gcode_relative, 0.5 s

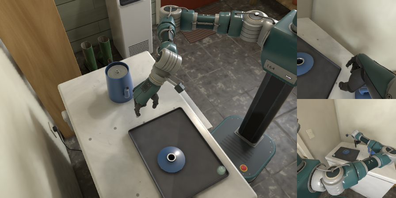R 587 -251 157, 0 0 -100, 97 -23 0, 35, tips 15 12 125, 15 82 126, 7 44 74, -10 40 66, -21 39 59. Base. Camera 934 175 966, -39 -45 -80, -73 68 -4

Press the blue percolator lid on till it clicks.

G91 G1 X20.4 Y104.5 Z-45.6 A-0.1 B0.4 C5.6 S35.5
